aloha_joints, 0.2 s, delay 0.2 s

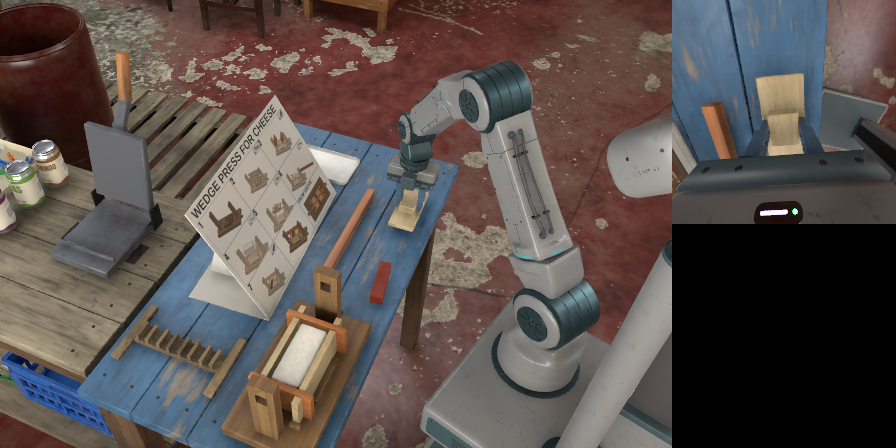R joints 16 32 -12 108 9 41 39, 502 -208 845, 0 0 -100, -95 -31 0, 39. Torso joints 458. Base. Camera -80 753 1888, 46 -54 -71, -76 -65 0
[0.280, 0.565, -0.203, 1.882, 0.164, 0.711, 0.675, 0.36, 0.458, 0.000, 0.000, 0.000]

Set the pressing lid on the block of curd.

[0.156, 0.346, -0.228, 2.083, 0.122, 0.714, 0.794, 0.27, 0.458, 0.000, 0.000, 0.000]
